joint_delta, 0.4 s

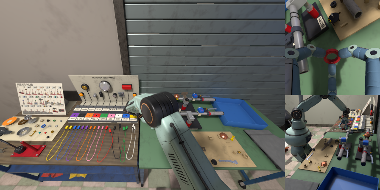R joints -28 50 82 -46 80 -61, 485 83 102, -5 -78 -63, -44 58 -68, 29, tips 0 -24 132, 19 11 131, -19 10 131. Torso joints 279. Base. Camera 58 208 739, 77 -2 -64, -3 -100 0

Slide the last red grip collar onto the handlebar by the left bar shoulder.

R470667264376728663485t500504498i495496497m506497497 B500500500
